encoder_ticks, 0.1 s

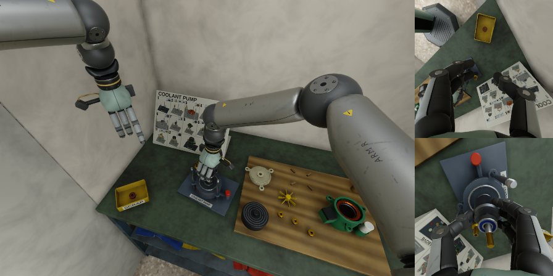R joints 96 4 -127 74 -54 18 22, 575 -20 973, -3 6 -100, -78 63 6, 42, tips 0 -26 144, 23 23 146, 0 34 147, -23 24 146. L joints 125 31 -126 88 -76 30 -10, 588 251 1224, 0 0 -100, 87 49 0, 35, tips 0 27 145, 23 -26 146, 0 -26 146, -23 -103 129. Torso joints 891. Base. Head -1 45. Camera 137 0 1620, 70 -1 -71, -2 -100 0
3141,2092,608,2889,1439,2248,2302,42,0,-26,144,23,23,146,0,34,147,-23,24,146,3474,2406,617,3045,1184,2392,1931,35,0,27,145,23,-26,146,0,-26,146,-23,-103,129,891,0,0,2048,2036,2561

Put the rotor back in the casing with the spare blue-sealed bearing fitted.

3107,2107,659,2875,1392,2210,2327,28,0,8,128,23,7,140,0,7,140,-23,5,140,3473,2405,618,3042,1183,2392,1930,35,0,27,145,23,-26,146,0,-26,146,-23,-103,129,891,0,0,2048,2036,2561
